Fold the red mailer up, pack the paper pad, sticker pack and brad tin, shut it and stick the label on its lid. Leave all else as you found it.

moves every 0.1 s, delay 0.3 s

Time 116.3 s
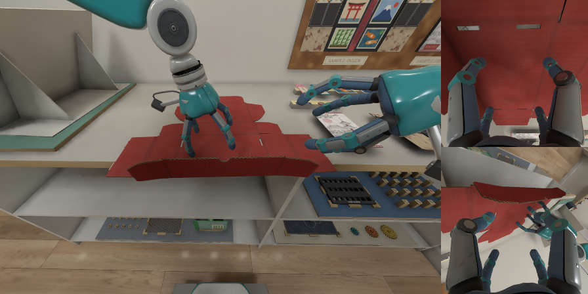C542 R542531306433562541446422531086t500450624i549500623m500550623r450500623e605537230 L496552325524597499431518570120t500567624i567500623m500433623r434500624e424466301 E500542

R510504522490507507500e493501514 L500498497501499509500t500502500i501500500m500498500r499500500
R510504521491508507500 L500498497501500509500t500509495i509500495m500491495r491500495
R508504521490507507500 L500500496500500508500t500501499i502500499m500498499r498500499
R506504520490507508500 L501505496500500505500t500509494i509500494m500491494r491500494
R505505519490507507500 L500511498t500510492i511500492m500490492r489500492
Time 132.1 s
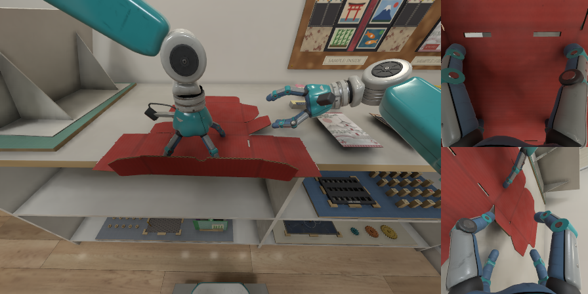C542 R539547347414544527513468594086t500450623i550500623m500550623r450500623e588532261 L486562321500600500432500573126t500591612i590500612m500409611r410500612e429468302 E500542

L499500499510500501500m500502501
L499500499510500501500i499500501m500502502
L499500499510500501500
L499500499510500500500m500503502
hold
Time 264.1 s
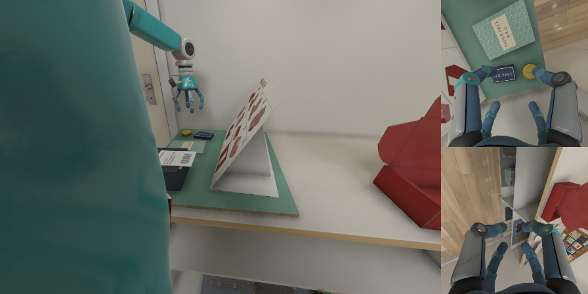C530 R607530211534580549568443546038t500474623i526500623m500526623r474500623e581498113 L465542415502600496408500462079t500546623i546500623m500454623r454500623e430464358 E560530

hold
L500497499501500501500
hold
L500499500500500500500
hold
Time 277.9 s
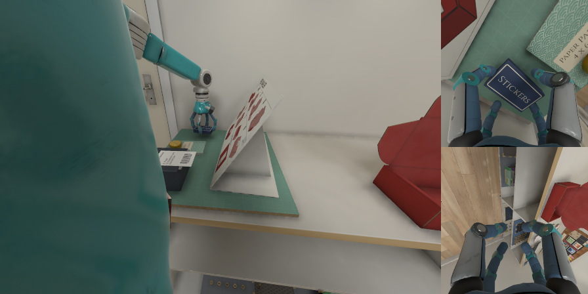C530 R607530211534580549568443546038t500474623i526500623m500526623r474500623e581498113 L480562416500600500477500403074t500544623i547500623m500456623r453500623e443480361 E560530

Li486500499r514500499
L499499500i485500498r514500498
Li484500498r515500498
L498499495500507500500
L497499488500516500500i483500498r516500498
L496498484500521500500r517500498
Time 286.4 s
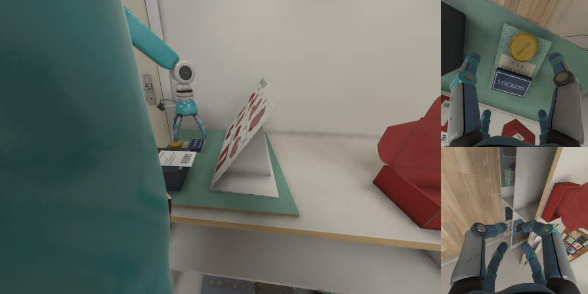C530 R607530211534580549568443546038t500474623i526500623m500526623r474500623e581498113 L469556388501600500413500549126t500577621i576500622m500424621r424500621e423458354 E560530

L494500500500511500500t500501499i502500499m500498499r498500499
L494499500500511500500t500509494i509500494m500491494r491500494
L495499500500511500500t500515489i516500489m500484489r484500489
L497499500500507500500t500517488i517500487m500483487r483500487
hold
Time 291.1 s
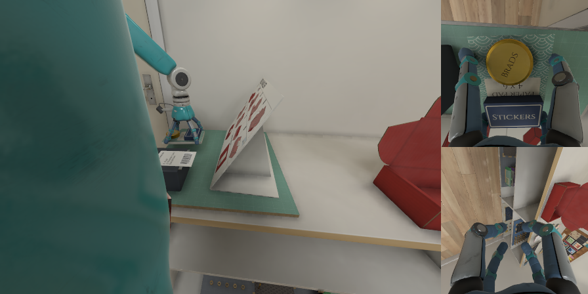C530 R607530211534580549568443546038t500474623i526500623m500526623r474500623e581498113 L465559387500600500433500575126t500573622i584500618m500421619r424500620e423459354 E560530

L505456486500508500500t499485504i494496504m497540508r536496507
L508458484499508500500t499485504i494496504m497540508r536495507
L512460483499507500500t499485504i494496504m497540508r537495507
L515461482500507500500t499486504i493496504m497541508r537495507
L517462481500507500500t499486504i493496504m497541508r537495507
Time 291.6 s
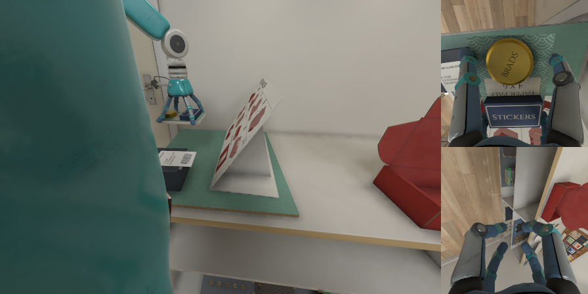C530 R607530211534580549568443546038t500474623i526500623m500526623r474500623e581498113 L467536380500600501444499583126t500573622i584500618m500421619r424500620e421441347 E560530

L519464480500507500500t499486503i494495503m497541507r537495506
L522466479499507499500t499486503i495495503m497541508r537495507
L524468478499507499500t499486504i495495503m497542508r537495507
L525471477500507500500t499487504i495495503m497542508r537494507
L527473475500507500500t499487503i495495502m496542507r537494506
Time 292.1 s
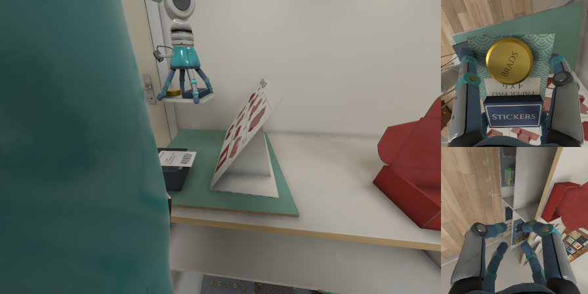C530 R607530211534580549568443546038t500474623i526500623m500526623r474500623e581498113 L477517370500600501456499590126t500573622i584500618m500421619r424500620e419431341 E560530

L528474474500507500500t499487503i496495502m496542507r537494506
L528477473500507500500t499487503i496495502m496543507r537494506
L529480472500508500500t499487503i496495502m496543507r537494506
L530484470499508500500t499487503i497495501m496543507r538494506
L531485470499507500500t499488503i497494501m496543507r538494506e538547531
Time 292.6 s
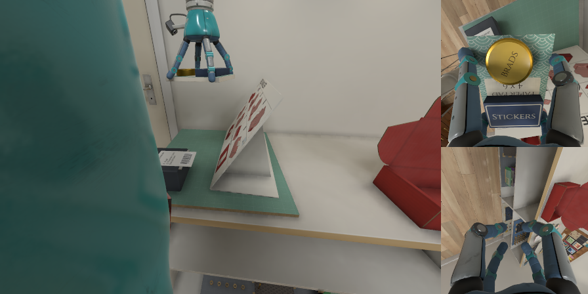C530 R607530211534580549568443546038t500474623i526500623m500526623r474500623e581498113 L491503357500600500468500595126t500573622i584500618m500421619r424500620e420434344 E560530

L531486470500507500500t499488503i497494501m496543507r538493506e547538525
L531486469501508500500t499488503i497494501m496544507r538493506e552528519
L531489468500508500500t499488503i498494501m496544507r538493506e551513512
L532491469500507500500t499488503i498494501m496544507r538493506e549498506
L533493470500507500500t499488503i498494501m496544507r538493506e547492502
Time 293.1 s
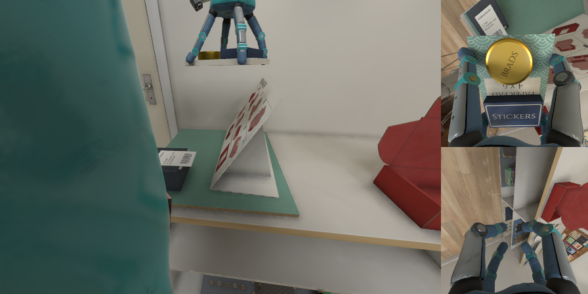C530 R607530211534580549568443546038t500474623i526500623m500526623r474500623e581498113 L507495341500600500481500598126t500573622i584500618m500421619r424500620e437456359 E560530

L533494470500507500500t499489503i498494500m496544507r538493506e547489498
L534497472500507500500t499489503i499494500m496545507r538493506e546493496
L535500473500507499500t499489503i499494500m496545507r538493506e546497493
L535505474500507499500t499489503i499493500m496545507r538492506e543495490
L535508475500507500500t499489503i499493500m496545507r538492506e542497488
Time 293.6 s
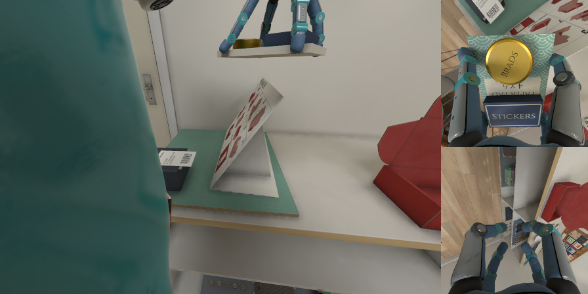C530 R607530211534580549568443546038t500474623i526500623m500526623r474500623e581498113 L525492325500600500494500600126t500573622i585500618m500421619r424500620e464457362 E560530

L535510476500507500500t499490503i499493500m496545507r538492506e541505487
L535512476499508499500t498490503i499493500m496545507r538492506e540510485
L534515478500508499500t498490503i500493500m495546507r539492506e535510485
L532517479500507500500t498490503i500493500m495546507r539492506
L530521479500507500500t498490503i500493500m495546507r539492506
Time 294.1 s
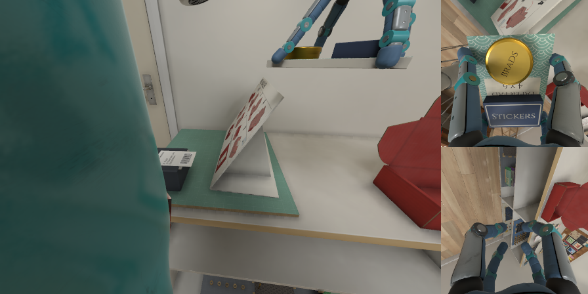C530 R607530211534580549568443546038t500474623i526500623m500526623r474500623e581498113 L545496312500600500508500600126t500573622i585500617m500421619r424500620e487456357 E560530

L529525480500507499500t498490503i500493500m495546507r539491506
L527528482500507499500t498491503i500493500m495546507r539491506
L526529483500507500500t498491502i500493499m495547507r539491506
L519523487500506500500t498491502i500493499m495547507r539491506
L508510493t498492502i500492499m495547507r539491506
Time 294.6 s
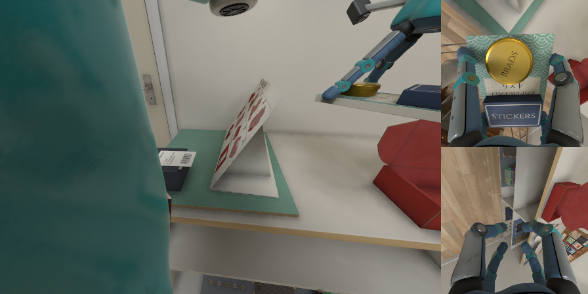C530 R607530211534580549568443546038t500474623i526500623m500526623r474500623e581498113 L562509302500600500521500598126t500573622i585500617m500421619r424500620e505463348 E560530

Lt498492502i500492499m495547507r539491506
L499497500t498492502i500492499m495547507r539491506
Lt498492503i501492499m495547507r539490506
Lt498492503i501492499m495548507r539490506
Lt498492503i501492499m495548507r539490506 E493501
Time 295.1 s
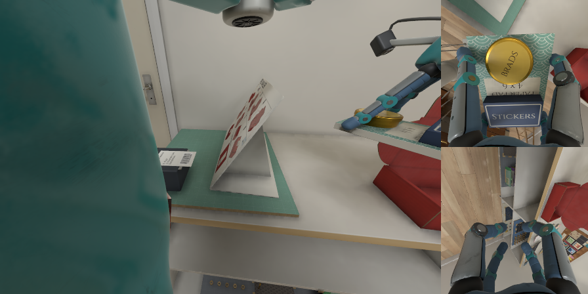C530 R607530211534580549568443546038t500474623i526500623m500526623r474500623e581498113 L569517297500600500528500596126t500573621i585500617m500421619r424500620e513468342 E560530

Lt498493502i501492499m495548507r539490506 E471504
Lt498493502i501492499m495548507r539490506 E440508
L499498500t498493502i501492499m495548507r539490506 E406513
Lt498493502i501492499m495548507r539490506 E378516
Lt498493502i501492499m495549507r539490506 E362518
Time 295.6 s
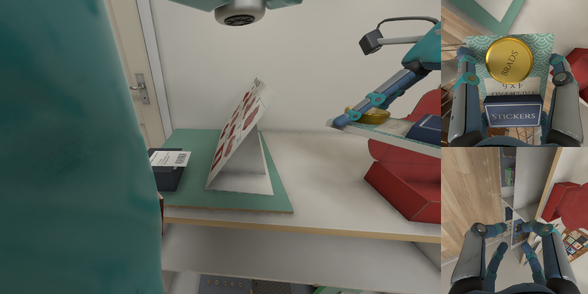C530 R608530217531580551565443550038t500474623i526500623m500526623r474500623e588497118 L565517301500600500522500598126t500573622i585500617m500421619r424500620e506468342 E557530

Lt498493502i501492499m495549507r539489506 E359519
Lt498494502i501492499m495549507r539489506 E370517
Lt498494502i501492499m495549507r539489506 E393514
Lt498494502i502492499m495549507r539489506 E426510
Lt498494502i502492499m495549507r539489506
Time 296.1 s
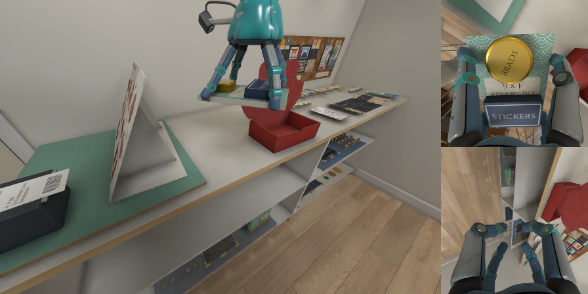C535 R593528286494580559521443579038t500474623i526500623m500526623r474500623e638496195 L507515326500600500458500591126t500573622i585500617m500421619r424500620e435466322 E519536

Lt498494502i501492499m495549507r539489506
Lt498494502i500492500m495549507r539488506
Lt498495502i499492500m496549507r539488506
Lt498495502i498492501m496549507r539488506
Lt498495501i498492501m496549507r539488506
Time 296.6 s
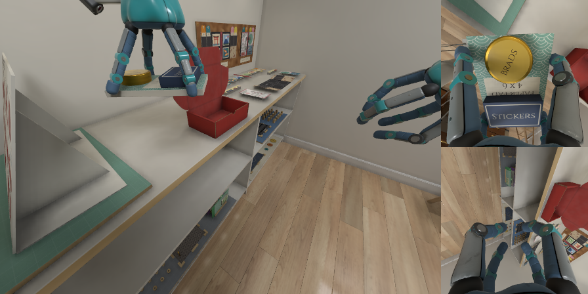C538 R570528312475580554495443582038t500474623i526500623m500526623r474500623e642495241 L476514323500600500431500572126t500573622i587500616m500421619r424500620e410465297 E500538

Lt498495501i498492501m496549507r539488506
Lt498496501i498491501m496549507r539488506 B500500497
Lt498496501i498491501m496549507r539488506 B500500490
Lt498496501i498491501m496549506r539488505 B500500477
Lt498496501i498491501m496549506r539488505 B500500464
L502497498t498496502i497491502m496549507r539488506 B500498455
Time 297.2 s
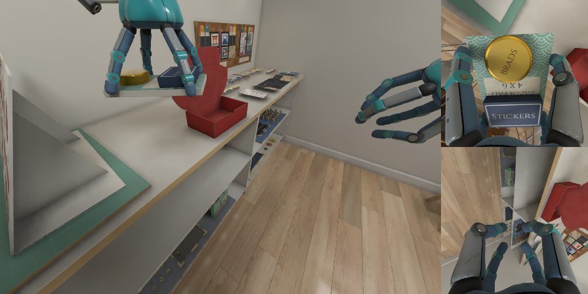C538 R570528313475580554495443582038t500474623i526500623m500526623r474500623e642495242 L476514323500600500431500572126t500572622i586500616m500421619r424500620e409465296 E500538

R501499499 Lt498496502i497491502m496549507r539488506 B500497447
Lt498496501i497491502m496549507r539488506 B500496438
R501499499 Lt498496501i497491502m496549507r539488506 B500494430
Lt498496501i497491502m496549507r539488506 B500492427
L501499500t498496501i497491502m496549507r539488506 B500489425
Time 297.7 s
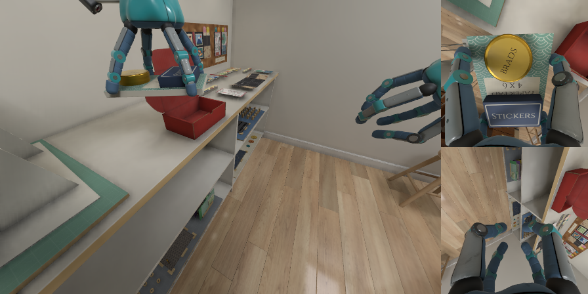C538 R570528313475580554495443582038t500474623i526500623m500526623r474500623e642495245 L476514323500600500431500572126t500573622i586500616m500421619r424500620e408465295 E500538

Lt498496501i497491501m496549507r539488506 B500487426
Lt498496501i497491501m496549507r539488506 B499485428
Lt498496501i497491502m496549507r539488506 B498482432
Lt498496501i497491502m496549507r539488506 B497480437
L500498500t498496501i497491502m496549507r539488506 B497477440
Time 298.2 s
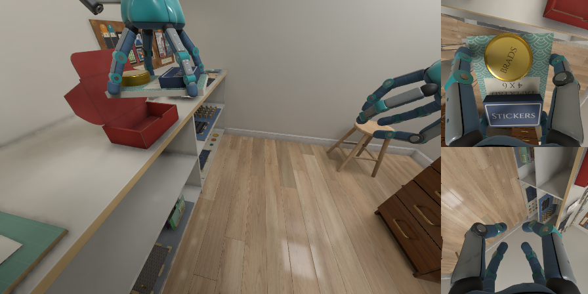C538 R570528312475580554495443582038t500474623i526500623m500526623r474500623e642495245 L477514323500600500431500572126t500572621i585500616m500421619r424500620e408465294 E500538

Lt498496501i497491502m496549507r539488506 B497475444
Lt498496501i497491502m496549507r539488506 B497473452
Lt498496501i497491502m496549507r539488506 B496471463
Lt498496501i497490502m496549507r539488506 B497469469
R500498499 Lt498496501i497490502m496549507r539488506 B498469473
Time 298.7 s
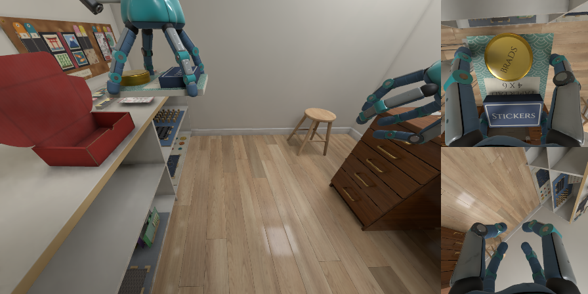C538 R570528312475580554495443582038t500474623i526500623m500526623r474500623e642495243 L477514323500600500431500572126t500572621i585500617m500421619r424500620e409465296 E500538

Lt498497502i496490502m496549507r539488506 B500467487
L499498500t498497502i496490502m496549507r539488506 B505467497
L498498499t498496501i497490502m496549507r539488506 B513466499
R500499500 Lt498496501i497490502m496549507r539488506 B522466515
Lt498496501i497490502m496549507r539488506 B529466523
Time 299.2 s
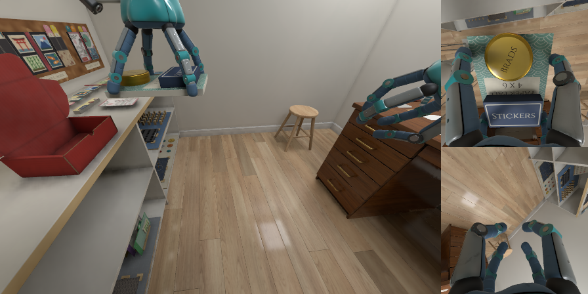C538 R570528313475580554495443582038t500474623i526500623m500526623r474500623e642495242 L476514323500600500431500572126t500573622i585500617m500421619r424500620e409465296 E500538

L498500502t498497501i497490502m496549507r539488506 B536467523
Lt498497501i497490502m496549507r539488506 B544468523
Lt498496501i497490502m496549507r539488506 B550469524
Lt498496501i497490501m496549507r539488506 B556470524
Lt498496501i497490501m496549507r539488506 B562471524
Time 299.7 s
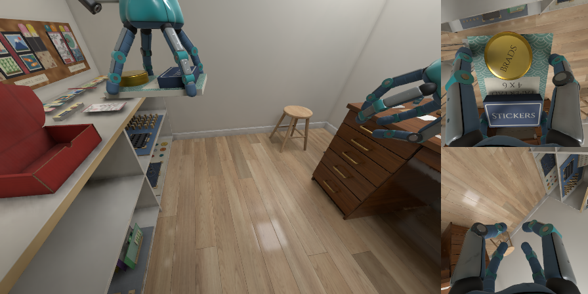C538 R570527313475580554495443582038t500474623i526500623m500526623r474500623e642495240 L476514323500600500431500572126t500572622i585500617m500421619r424500620e410465295 E500538

Lt498497501i497490501m496549507r539488506 B566472525
R500499500 Lt498497501i497490502m496549507r539488506 B570473525
Lt498497501i497490502m496549507r538488506 B573475526
Lt498496501i497490502m496549507r538488506 B575476526
Lt498496501i497490502m496549507r538488506 B576477527
